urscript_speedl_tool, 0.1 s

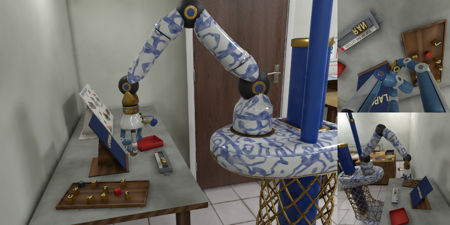R -155 400 924, -1 100 1, -74 0 -67, 27, tips 0 28 103, 16 8 147, -16 8 147. Base. Camera 523, -1 27 96, 100 5 0

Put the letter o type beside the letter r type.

speedl(in_tool([0.015, -0.229, 0.014, -0.05, -0.08, -1.53]), a=5)
rq_move(234)
set_thumb([0.000, 0.000, 0.000])
set_index([0.000, 0.000, 0.000])
set_middle([0.000, 0.000, 0.000])
set_base([0.000, 0.000, 0.00])
